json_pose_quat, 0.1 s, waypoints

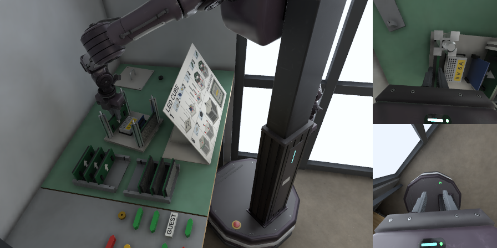R -41 -259 591, 0 0 -100, -100 0 0, 40. L 400 468 886, 0 0 -100, -87 -50 0, 11. Base. Camera -521 695 1724, 59 -37 -72, -59 -80 -8
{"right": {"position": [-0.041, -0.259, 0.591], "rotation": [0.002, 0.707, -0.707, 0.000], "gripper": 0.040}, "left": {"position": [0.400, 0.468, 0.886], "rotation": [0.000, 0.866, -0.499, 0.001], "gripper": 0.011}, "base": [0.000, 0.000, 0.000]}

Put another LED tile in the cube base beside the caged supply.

{"right": {"position": [-0.040, -0.258, 0.591]}, "left": {"position": [0.400, 0.468, 0.885], "rotation": [0.001, 0.869, -0.496, 0.001], "gripper": 0.024}}
